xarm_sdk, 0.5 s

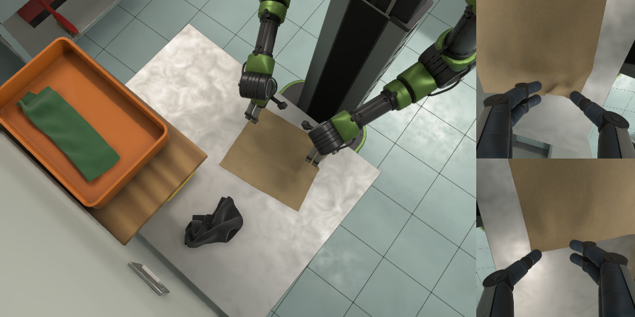R 285 -98 877, 17 2 -99, 98 11 17, 43, tips 0 -30 146, 12 29 146, -12 29 146. L 267 136 874, 13 2 -99, -99 -11 -13, 43, tips 0 31 145, 12 -30 147, -12 -30 146. Base. Camera 729 210 2141, -21 -19 -96, -66 75 0
right.set_servo_cartesian([284.7, -98.3, 876.6, 170.2, -0.1, 96.1])
right.set_gripper_position(287)
right.move_thumb(0.0, -30.3, 145.5)
right.move_index(11.5, 29.4, 146.4)
right.move_middle(-11.5, 29.2, 146.3)
left.set_servo_cartesian([267.5, 135.7, 874.2, -172.3, 0.1, -83.8])
left.set_gripper_position(291)
left.move_thumb(0.0, 30.6, 145.2)
left.move_index(11.5, -29.6, 146.6)
left.move_middle(-11.5, -29.6, 146.4)
base.move(0.0, 0.0, 0.0)

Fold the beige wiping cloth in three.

right.set_servo_cartesian([312.0, -82.0, 858.1, 174.3, 0.2, 98.6])
right.set_gripper_position(271)
right.move_thumb(0.0, -29.2, 145.5)
right.move_index(11.5, 27.9, 146.4)
right.move_middle(-11.5, 27.8, 146.3)
left.set_servo_cartesian([280.4, 124.8, 851.7, -176.1, -0.2, -80.2])
left.set_gripper_position(248)
left.move_thumb(0.0, 28.8, 145.2)
left.move_index(11.5, -26.9, 146.1)
left.move_middle(-11.5, -28.2, 146.3)
base.move(0.1, 0.0, 0.0)
